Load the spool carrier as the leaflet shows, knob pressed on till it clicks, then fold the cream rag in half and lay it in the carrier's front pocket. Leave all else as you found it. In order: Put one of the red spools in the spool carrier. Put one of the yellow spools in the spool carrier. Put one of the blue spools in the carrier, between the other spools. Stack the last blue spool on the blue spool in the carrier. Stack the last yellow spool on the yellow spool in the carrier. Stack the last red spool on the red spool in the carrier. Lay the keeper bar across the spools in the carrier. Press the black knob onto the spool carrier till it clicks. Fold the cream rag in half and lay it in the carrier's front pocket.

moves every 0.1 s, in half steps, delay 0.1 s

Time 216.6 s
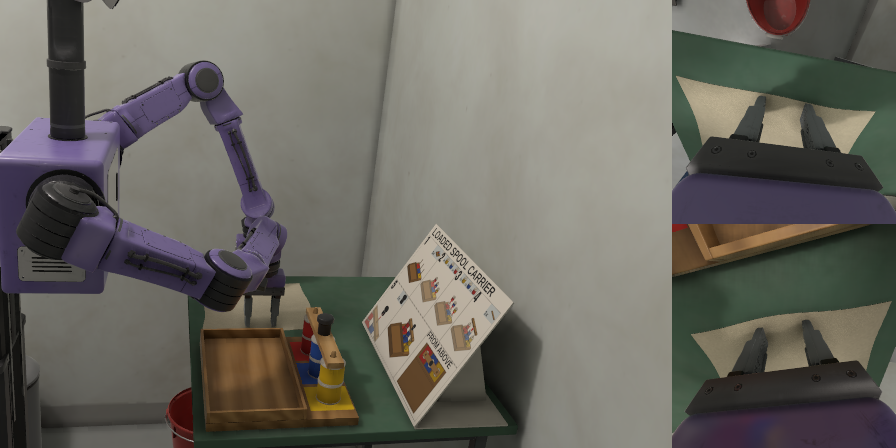C519 R480693619500600500402500479050e467630536 L468693673500600500598500521050e429564669

hold
R500502500 L500502500
R500504500 L500504500
R500508500 L500506500
R500510500 L500506500
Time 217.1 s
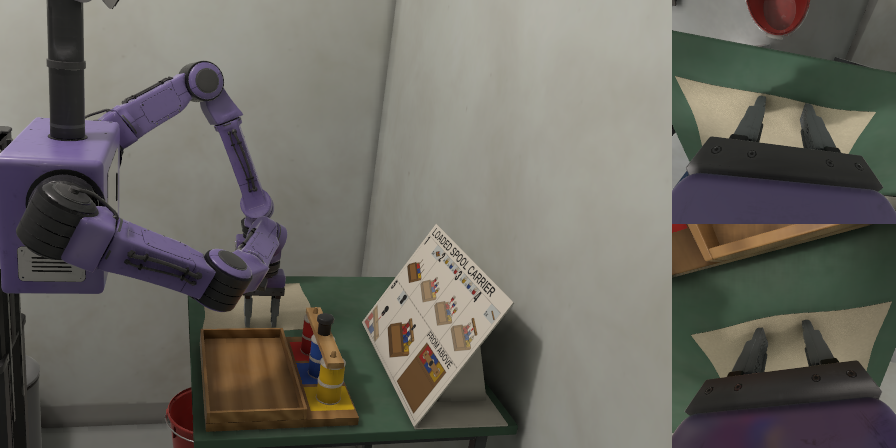C519 R480693619500600500402500479050e467630536 L468693673500600500598500521050e429564669

R500510500 L500508500
R500512500 L500508500
R500510500500500500494 L500508500500500500494
R500508500
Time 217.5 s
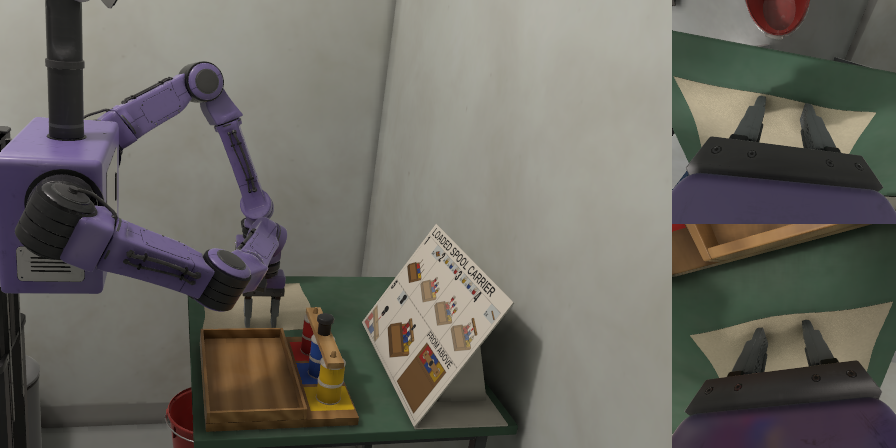C519 R480694619500600500402500480049e467630536 L468694673500600500598500521050e430564669

hold
hold
R502508500500500500493 L500508500500500500493
hold
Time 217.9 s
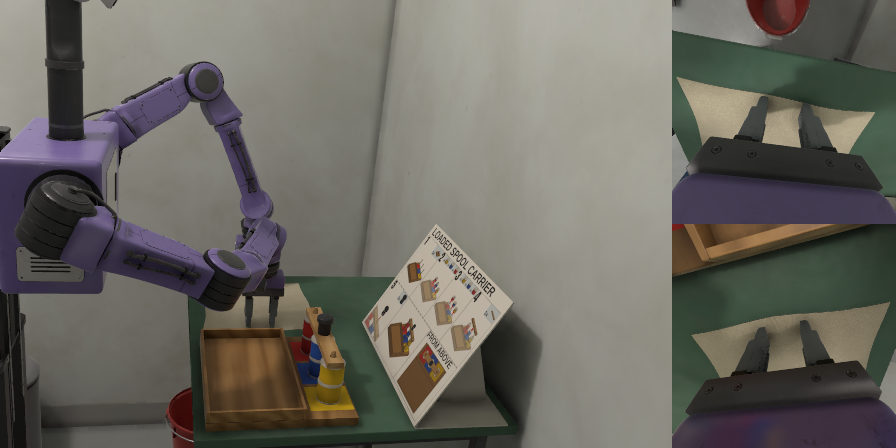C519 R479694619500600500402500480037e467630536 L468694673500600500598500521038e430564669

hold
hold
R502508500500500500494 L502508502498500500494
hold
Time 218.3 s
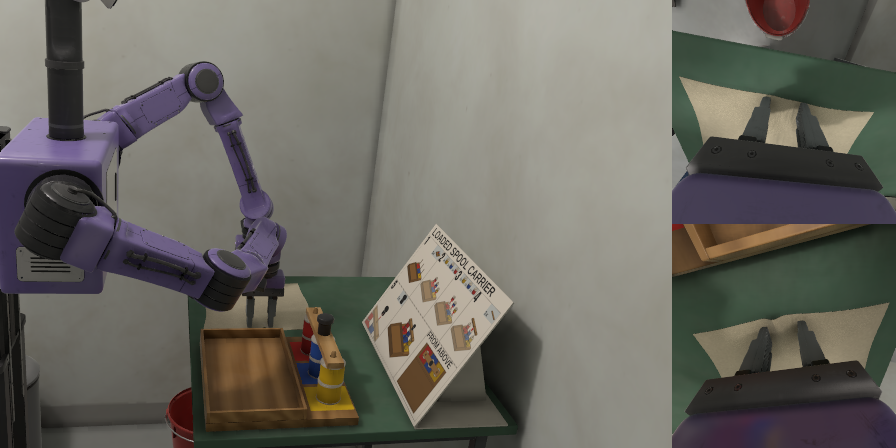C519 R479694619500600500402500480032e467630536 L468694673500600501598500521033e430564669

R502508498500500500497 L502506502500500500497
L502508502500500500500
R504508498500500500495 L500508502500500500495
hold
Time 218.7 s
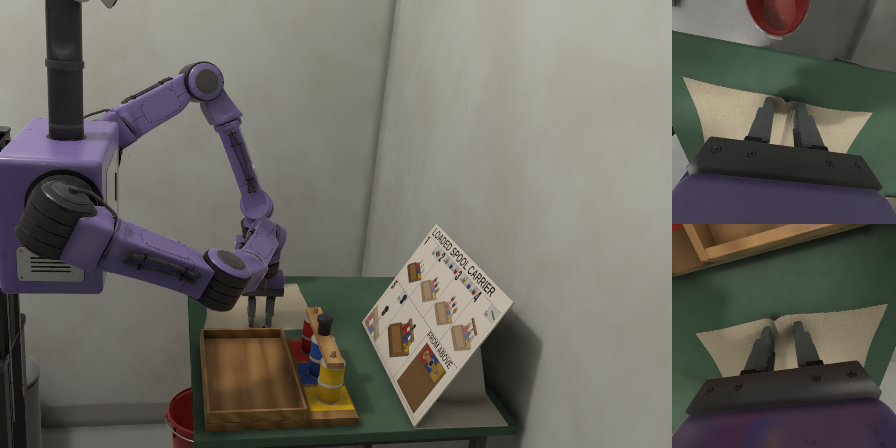C519 R479694619500600500402500480025e467630536 L468694673500600500598500521026e430564669

hold
R504510498
R504510498498500500494 L500508502500500500493
hold
R504508498498498500497
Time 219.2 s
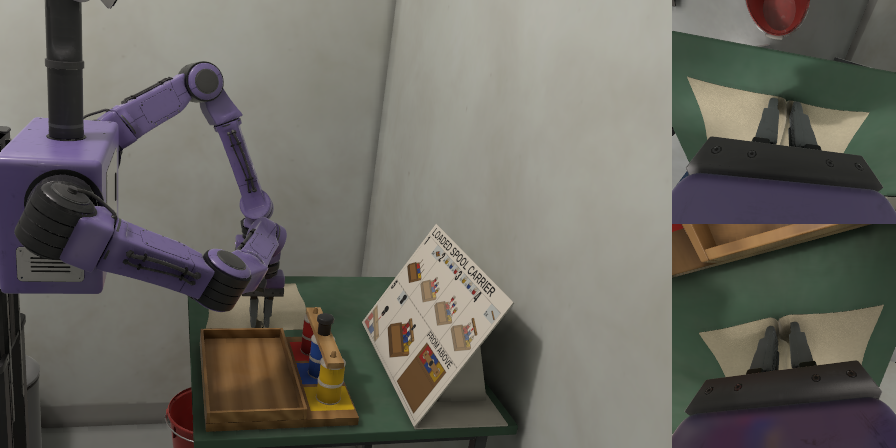C519 R479694619500600500402500480020e467630536 L468694673500600500598500521019e430564669

hold
R502508498500500500495 L500508504500500502493
hold
R502510498
